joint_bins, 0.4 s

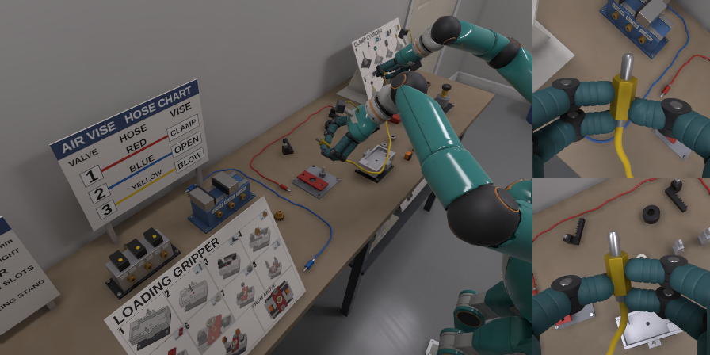R joints 112 64 -59 95 -111 97 -7, 617 -224 348, 62 -16 -77, -46 -87 -19, 6, tips 0 -13 130, 12 11 131, -12 9 131. L joints 129 67 -85 95 -101 84 -3, 618 216 346, 62 17 -76, 45 -88 17, 7, tips 0 13 128, 12 -12 130, -12 -10 130. Torso joints 447. Base. Camera 375 885 884, 39 -63 -67, -86 -52 -1

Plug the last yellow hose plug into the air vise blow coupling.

128 126 127 126 127 128 127 0 128 128 128 128 128 128 128 128 128 127 128 128 126 128 127 127 0 128 128 128 128 128 128 128 128 128 128 138 137 126
